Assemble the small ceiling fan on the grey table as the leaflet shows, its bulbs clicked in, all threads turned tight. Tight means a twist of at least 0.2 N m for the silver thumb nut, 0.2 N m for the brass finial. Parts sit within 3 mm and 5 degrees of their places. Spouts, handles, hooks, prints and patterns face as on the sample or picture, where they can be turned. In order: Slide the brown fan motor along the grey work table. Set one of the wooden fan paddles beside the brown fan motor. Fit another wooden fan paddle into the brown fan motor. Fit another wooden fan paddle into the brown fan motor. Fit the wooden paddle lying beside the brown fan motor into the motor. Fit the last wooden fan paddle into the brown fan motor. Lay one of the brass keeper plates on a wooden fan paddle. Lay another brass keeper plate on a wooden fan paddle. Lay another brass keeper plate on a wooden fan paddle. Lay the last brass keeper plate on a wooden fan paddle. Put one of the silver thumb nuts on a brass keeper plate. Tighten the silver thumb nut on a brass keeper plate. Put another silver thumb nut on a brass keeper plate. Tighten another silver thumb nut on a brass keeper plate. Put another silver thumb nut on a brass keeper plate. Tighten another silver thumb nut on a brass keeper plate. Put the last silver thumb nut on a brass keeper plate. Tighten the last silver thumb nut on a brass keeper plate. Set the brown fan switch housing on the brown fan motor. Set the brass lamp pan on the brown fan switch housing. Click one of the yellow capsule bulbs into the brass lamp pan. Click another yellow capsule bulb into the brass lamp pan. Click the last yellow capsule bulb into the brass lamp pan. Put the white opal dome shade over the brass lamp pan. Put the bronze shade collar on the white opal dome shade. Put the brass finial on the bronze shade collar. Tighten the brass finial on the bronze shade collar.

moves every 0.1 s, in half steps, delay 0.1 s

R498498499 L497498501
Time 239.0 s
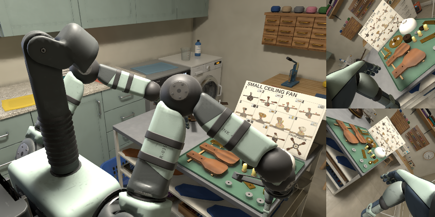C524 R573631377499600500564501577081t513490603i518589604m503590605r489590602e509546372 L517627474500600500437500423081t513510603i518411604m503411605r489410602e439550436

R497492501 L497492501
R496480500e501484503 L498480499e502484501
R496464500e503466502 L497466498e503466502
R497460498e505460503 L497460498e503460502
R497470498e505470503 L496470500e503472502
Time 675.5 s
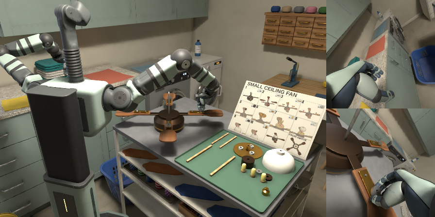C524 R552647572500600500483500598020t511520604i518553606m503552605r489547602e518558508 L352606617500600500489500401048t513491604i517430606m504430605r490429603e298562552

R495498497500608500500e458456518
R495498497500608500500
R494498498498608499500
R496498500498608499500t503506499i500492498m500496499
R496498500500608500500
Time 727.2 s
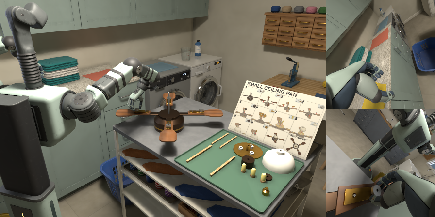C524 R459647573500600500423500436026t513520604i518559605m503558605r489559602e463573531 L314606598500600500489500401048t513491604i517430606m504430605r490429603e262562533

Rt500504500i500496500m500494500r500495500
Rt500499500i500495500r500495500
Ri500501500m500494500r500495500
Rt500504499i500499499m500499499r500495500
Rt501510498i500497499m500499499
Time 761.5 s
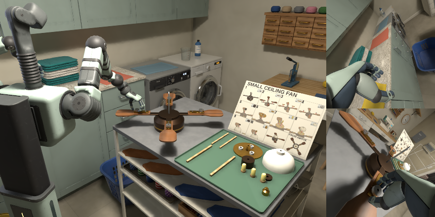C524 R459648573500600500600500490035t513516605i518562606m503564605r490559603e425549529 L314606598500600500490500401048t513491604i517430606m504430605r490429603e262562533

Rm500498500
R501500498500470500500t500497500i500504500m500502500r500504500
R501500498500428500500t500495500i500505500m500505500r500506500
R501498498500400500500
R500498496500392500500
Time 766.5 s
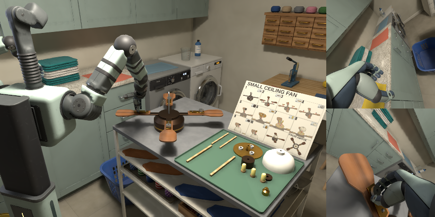C524 R459648573500600500481500598019t510521605i517554606m503552605r490547602e460545507 L315606598500600500489500401048t513491604i517430606m504430605r490429603e262562533

R492498497500604500500e408476541
R493500500500604500500e426492543
R493500500502606501500t506509498i500492498m501497499e430506551
R494498501502608501500
R494498501500610500500
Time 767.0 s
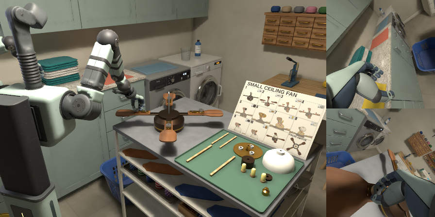C524 R460648572500600500569500572019t512522605i518555606m503553605r490547602e441540515 L314606598500600500489500401048t513491604i517430606m504430605r490429603e262562533

R494498501500610500500
R496498502502608501500
R496498502502590501500
R496498502500550500500
hold
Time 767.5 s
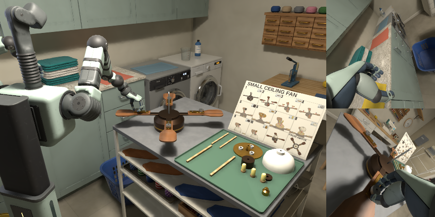C524 R460648572500600500600500492019t512522605i518555606m504552605r490547602e427548528 L314606598500600500490500401048t513491604i517430606m504430605r490429603e262562533

R498498503
hold
Rt502505499i500496499m500499500
Rt500501500i500499500m500499500
Rt500499500i500501500m500501500r500501500
hold
Rt501499500i500501500m500501500r500502500
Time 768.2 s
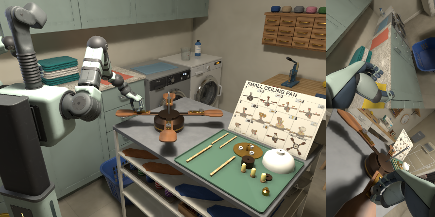C524 R460648572501600500599499490021t511521605i518556606m503553606r490548602e426549529 L314606598500600500489500401048t513491604i517430606m504430605r490429603e262562533

Rt501499500i500502500m500501500r500502500
Rt501495500i500504500m500504500r500505500
Rt501495500i500506500m500509499r500511500
Rt500497500m500510499r500511500
Ri500503499m500505499r500509500
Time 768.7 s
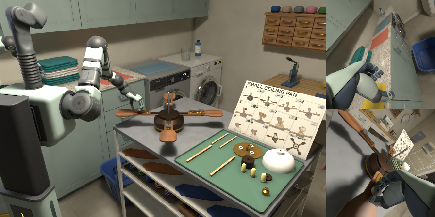C524 R459648573500600500599500490030t512517605i518560606m503558606r490553602e426549529 L314606598500600500490500401048t513491604i517430606m504430605r490429603e262562533

Rm500501500
Rm500498500
R502500497500480500500t500499499i500502500m500501500r500503500
R501500498500440500500t500495499i500505500m500505500r500506500
R500500500500408500500
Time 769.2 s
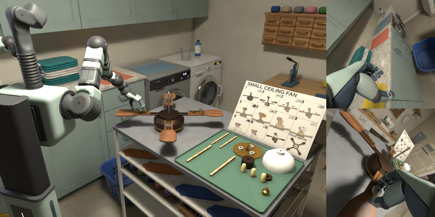C524 R459648573500600499600500495035t512516605i518563605m503563605r490563602e426548529 L314606598500600500489500401048t513491604i517430606m504430605r490429603e262562533

R499498497502398501500t500496500
R499498497502396501500
R498500499500398500500
R500500500500398500500t500504500i500497500m500497500r500497500
R500500500500398500500t500506500i500495500m500495500r500495500
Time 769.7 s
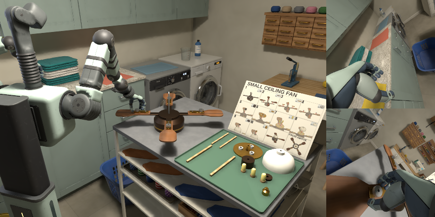C524 R459648573500600499567501574045t512511604i518567605m503568605r490568602e439541517 L314606598500600500489500401048t513491604i517430606m504430605r490429603e262562533

R501500498501398498500e611524440
R499500497501396498500t500502500i500499500m500500501
R499500497500394500500t501506499i500497500m500499500
R498500499500392500500t500501500i500499500
R500498500501404498500t500502500i500498500
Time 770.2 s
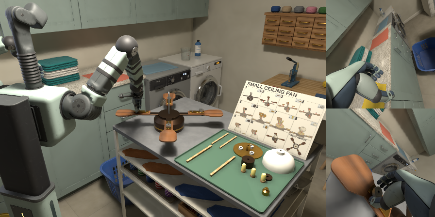C524 R458648573500600499481501598035t512517604i518563605m503564605r490563602e464546504 L314606598500600500489500401048t513491604i517430606m504430605r490429603e262562533

R501498498501444498500t500498500i500501500r500497500
Rt499499500m500499500r500499500
hold
Rt499499500i500498500m500498500r500499500
Ri500496500m500496500r500496500
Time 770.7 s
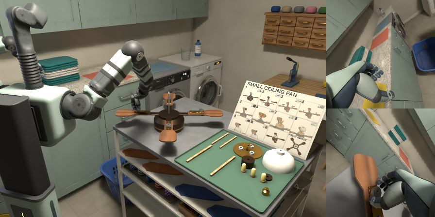C524 R458648574500600500440500580034t513516604i518563605m503562605r490562602e468551505 L314606598500600500489500401048t513491604i517430606m504430605r490429603e262562533

Ri500496500m500496500
Ri500496500m500496500r500496500
Ri500496500m500496500r500496500
Ri500496500m500496500r500496500
Ri500496500m500496500r500496500
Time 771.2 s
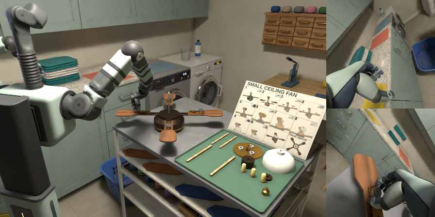C524 R458648574500600500440500580030t512515604i518557605m503557605r490557602e468551505 L314606598500600500489500401048t513491604i517430606m504430605r490429603e262562533

Ri500496500m500496500r500496500
Ri500496500m500496500r500496500
Ri500496500m500496500r500496500
Ri500496500m500495500r500496500
Ri500495500m500495500r500496500
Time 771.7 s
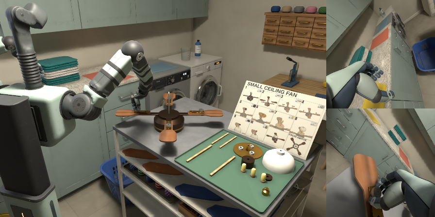C524 R458648574500600500440500580024t512515604i518552605m503551605r490551602e468550505 L314606598500600500489500401048t513491604i517430606m504430605r490429603e262562533

R499500497t501505500i500498500m500500499
Rt501510499i499497499m500499499r500498500
Rt501514498i499495497m500499498
Rt501509499i499496498m500498499
Rt500509499i500494498m500495499r500497500
